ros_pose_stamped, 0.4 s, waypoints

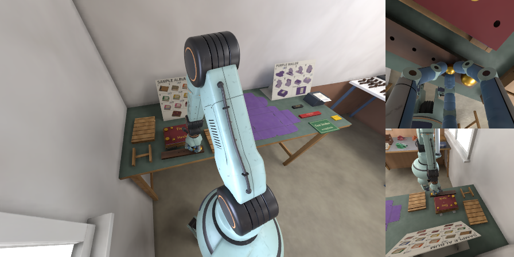R 333 -142 31, 0 0 -100, -52 -86 1, 12, tips 0 -14 147, 13 8 147, -12 7 147. Base. Head -43 50. Camera 26 157 731, 47 -45 -76, -69 -73 0
pose: {position: {x: 0.3332, y: -0.1421, z: 0.0310}, orientation: {x: 0.963, y: -0.268, z: -0.001, w: 0.002}}
gripper: {position: 0.0122}
thumb: {thumb_x: 0.0000, thumb_y: -0.0136, thumb_z: 0.1468}
index: {index_x: 0.0129, index_y: 0.0080, index_z: 0.1469}
middle: {middle_x: -0.0118, middle_y: 0.0066, middle_z: 0.1467}
base: {forward: 0.0000, left: 0.0000, turn_left: 0.000}
head: {pan: -0.757, tilt: 0.865}

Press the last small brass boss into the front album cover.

pose: {position: {x: 0.3332, y: -0.1421, z: 0.0310}, orientation: {x: 0.963, y: -0.268, z: -0.002, w: 0.002}}
gripper: {position: 0.0003}
thumb: {thumb_x: 0.0000, thumb_y: -0.0083, thumb_z: 0.1446}
index: {index_x: 0.0069, index_y: 0.0021, index_z: 0.1439}
middle: {middle_x: -0.0048, middle_y: 0.0037, middle_z: 0.1437}
base: {forward: -0.0001, left: 0.0000, turn_left: 0.000}
head: {pan: -0.755, tilt: 0.865}
